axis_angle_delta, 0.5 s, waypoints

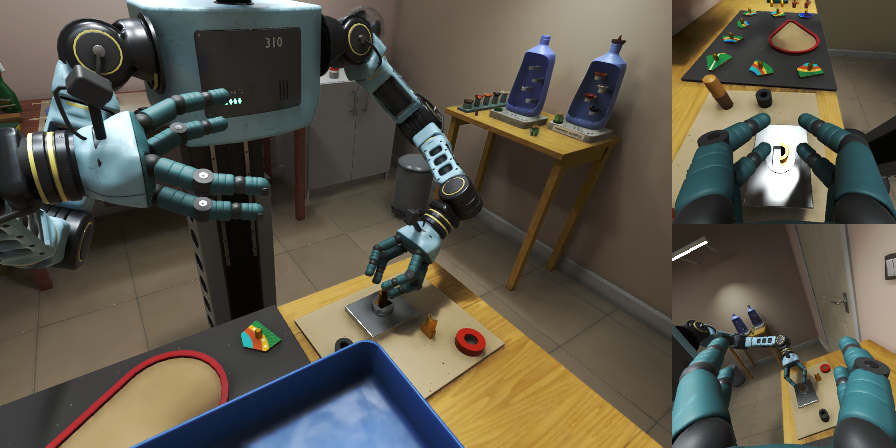R 430 -172 1222, 12 99 -7, 92 -13 -37, 112, tips 19 -66 131, 19 66 131, -19 66 131, -19 -66 131. L 410 100 898, -1 -81 -58, -100 1 0, 28, tips 19 22 131, 19 -22 131, -19 -22 131, -19 22 131. Base. Camera 785 -304 1381, -66 50 -55, 58 81 5

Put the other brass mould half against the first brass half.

right position: 0.1 0.0 0.0; rotation: -0.16 -0.98 -0.05 0.1
left position: 8.0 3.7 0.8; rotation: 0.92 -0.02 -0.40 6.6; gripper: 2.9; thumb: 0.0 0.0 0.0; index: 0.0 -0.1 0.0; middle: 0.0 -0.1 0.0; ring: 0.0 0.1 0.0
